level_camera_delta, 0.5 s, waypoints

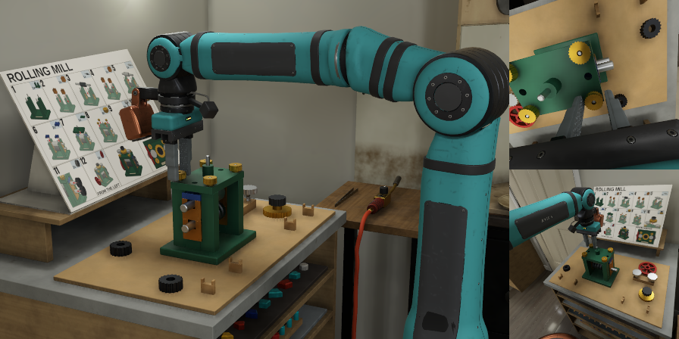R -147 401 1440, 0 100 0, -46 0 -89, 33. Camera 576, 0 27 96, 100 0 0

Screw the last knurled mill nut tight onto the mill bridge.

R500500500500363500500
